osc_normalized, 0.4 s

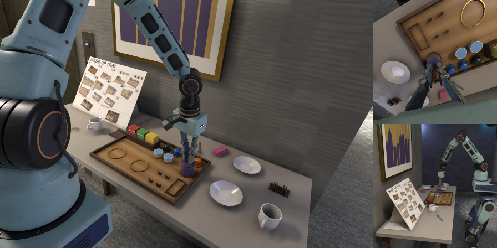R 459 -68 84, 14 -2 -99, 15 99 0, 13. Base. Camera -70 -339 521, 77 43 -46, 53 -84 10

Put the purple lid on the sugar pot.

[-0.002, 0.001, -0.015, 0.001, -0.002, -0.013, 0.85, 0.000, 0.000, 0.000]
